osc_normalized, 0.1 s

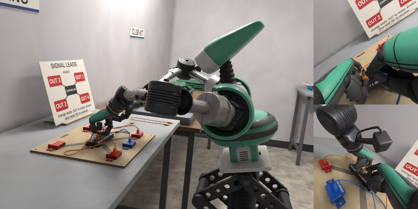R 502 100 66, 4 41 -91, 84 48 25, 0, tips 26 82 91, 21 107 124, 7 44 75, -10 40 66, -21 39 59. L 562 159 33, 4 -13 -99, -100 -1 -4, 0, tips 18 -38 106, 19 -57 108, 7 -45 62, -10 -43 56, -22 -42 50. Base. Camera 46 1324 419, 24 -95 -19, -96 -26 8

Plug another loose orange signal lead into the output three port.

[0.006, 0.021, -0.027, 0.000, 0.000, 0.000, 1.00, 0.000, 0.000, 0.000, 0.000, 0.000, 0.000, 0.000, 0.000, 0.000, 0.000, 0.000, 0.000, 0.000, 0.000, 0.000, 0.000, 0.000, 0.000, 0.000, 0.000, 0.000, 1.00, 0.000, 0.000, 0.000, 0.000, 0.000, 0.000, 0.000, 0.000, 0.000, 0.000, 0.000, 0.000, 0.000, 0.000, 0.000, 0.000, 0.000, 0.000]
